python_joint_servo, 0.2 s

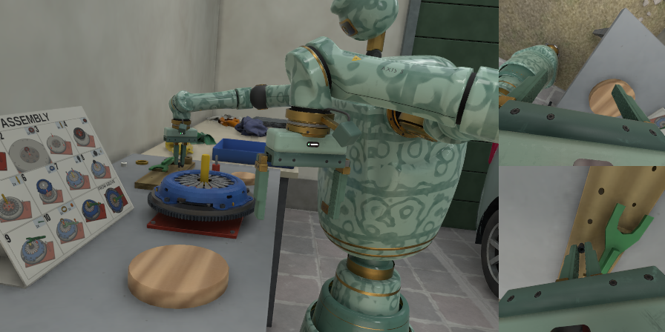R joints 81 68 -79 74 115 -98 -68, 506 -517 54, 0 1 -100, 97 24 0, 12. L joints 117 81 -98 126 137 -118 -3, 376 364 190, 0 1 -100, 100 3 1, 110. Torso joints 286. Base. Camera 589 902 386, -23 -95 -23, -97 22 9
right.servo_j([1.408, 1.179, -1.382, 1.288, 2.013, -1.708, -1.184])
right.gripper.move(0.012)
left.servo_j([2.043, 1.419, -1.718, 2.207, 2.384, -2.054, -0.057])
left.gripper.move(0.110)
torso.move(0.286)
base.move(0.000, 0.000, 0.000)

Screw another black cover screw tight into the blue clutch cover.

right.servo_j([1.441, 1.158, -1.376, 1.367, 2.028, -1.771, -1.154])
right.gripper.move(0.000)
